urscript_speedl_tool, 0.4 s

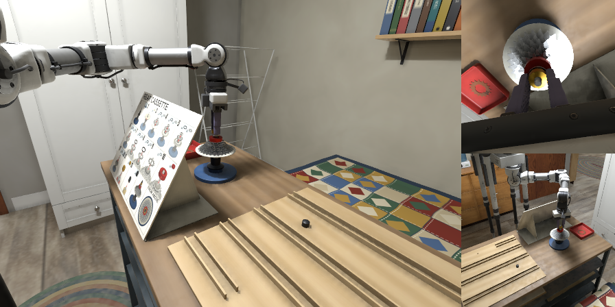R -42 213 730, 0 100 0, 27 0 -96, 25. Base. Camera 377, 1 38 93, 100 -3 0

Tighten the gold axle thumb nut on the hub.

speedl(in_tool([0.000, 0.000, 0.000, -0.01, 0.00, 0.01]), a=5)
rq_move(161)
set_base([0.000, 0.000, 0.000])
